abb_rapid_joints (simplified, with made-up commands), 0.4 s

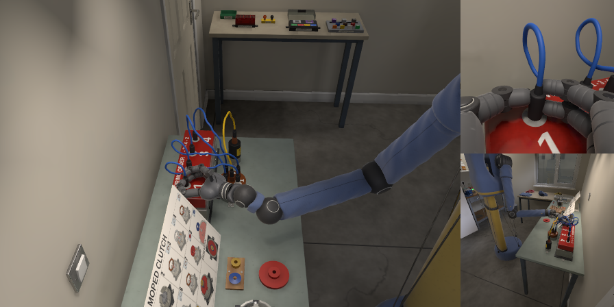R joints -12 19 35 95 49 -31 97, 385 -1015 167, 8 -98 -19, -99 -10 6, 10, tips 0 -18 158, 15 12 161, -15 17 160. Torso joints 922. Base. Camera 1105 -270 1193, -60 -44 -66, -59 81 -1
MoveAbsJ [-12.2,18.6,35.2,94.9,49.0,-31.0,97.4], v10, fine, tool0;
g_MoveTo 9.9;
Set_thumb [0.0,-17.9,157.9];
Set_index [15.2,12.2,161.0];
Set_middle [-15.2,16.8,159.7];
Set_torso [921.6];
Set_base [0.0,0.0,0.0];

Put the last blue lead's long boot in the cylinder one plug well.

MoveAbsJ [-12.3,18.6,35.2,94.7,48.8,-31.1,97.4], v10, fine, tool0;
g_MoveTo 0.0;
Set_thumb [0.0,5.3,142.7];
Set_index [15.2,-9.8,147.4];
Set_middle [-15.2,-2.7,148.7];
Set_base [0.1,-0.1,0.0];
